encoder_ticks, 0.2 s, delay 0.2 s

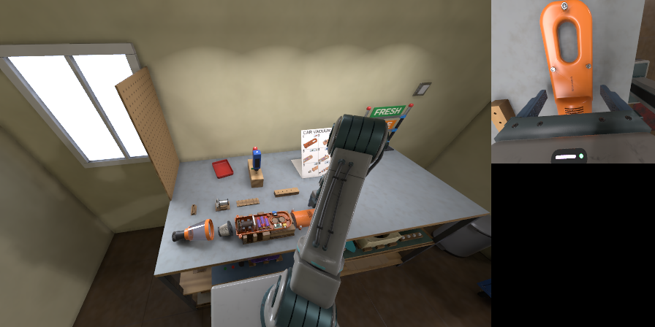R joints 35 37 -6 117 7 26 -135, 400 -284 813, -1 0 -100, -100 2 1, 105. Torso joints 507. Base. Head -10 40. Camera 7 135 1528, 75 -13 -65, -17 -99 0
2449,2473,1985,3384,2130,2341,510,105,507,0,0,2048,1937,2505

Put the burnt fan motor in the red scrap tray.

2316,2341,1911,3460,2078,2374,618,49,506,0,0,2048,1936,2505
